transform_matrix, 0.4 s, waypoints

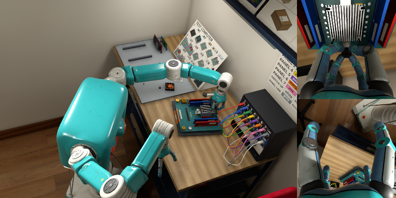R 367 -176 242, 0 -1 -100, -24 97 -1, 126, tips 0 -73 123, 72 0 123, 0 72 123, -72 0 123. L 634 332 94, -1 -1 -100, -87 49 1, 17, tips 0 15 123, 15 0 123, 0 -15 123, -15 0 123. Base. Camera 388 -826 1326, -9 67 -73, 98 19 5
right matrix: -0.971 -0.237 0.000 0.367 -0.237 0.971 -0.005 -0.176 0.001 -0.005 -1.000 0.242; gripper: 0.126; thumb: 0.000 -0.073 0.123; index: 0.072 0.000 0.123; middle: 0.000 0.072 0.123; ring: -0.072 0.000 0.123
left matrix: -0.494 -0.869 -0.011 0.634 -0.869 0.494 -0.006 0.332 0.010 0.007 -1.000 0.094; gripper: 0.017; thumb: 0.000 0.015 0.123; index: 0.015 0.000 0.123; middle: 0.000 -0.015 0.123; ring: -0.015 0.000 0.123
base: 0.000 0.000 0.000

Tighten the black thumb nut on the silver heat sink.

right matrix: -0.973 -0.229 0.001 0.368 -0.229 0.973 -0.007 -0.176 0.001 -0.007 -1.000 0.242
left matrix: -0.664 -0.748 -0.012 0.634 -0.748 0.664 -0.004 0.332 0.011 0.007 -1.000 0.094; gripper: 0.000; thumb: 0.000 -0.002 0.113; index: -0.011 0.000 0.106; middle: 0.000 0.010 0.107; ring: 0.008 0.000 0.108
base: 0.000 0.000 -0.001
